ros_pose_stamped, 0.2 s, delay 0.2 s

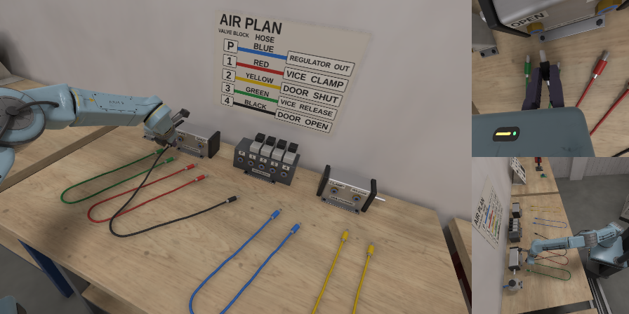R 684 420 73, 40 30 -87, 41 -90 -12, 13. Base. Camera 359 -239 571, 56 57 -60, 75 -65 8
pose: {position: {x: 0.6843, y: 0.4203, z: 0.0727}, orientation: {x: -0.947, y: -0.191, z: -0.236, w: 0.109}}
gripper: {position: 0.0130}
base: {forward: 0.0000, left: 0.0000, turn_left: 0.000}

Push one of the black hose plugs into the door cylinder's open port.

pose: {position: {x: 0.6859, y: 0.4265, z: 0.0583}, orientation: {x: -0.946, y: -0.191, z: -0.237, w: 0.111}}
gripper: {position: 0.0000}
base: {forward: 0.0000, left: 0.0001, turn_left: 0.000}
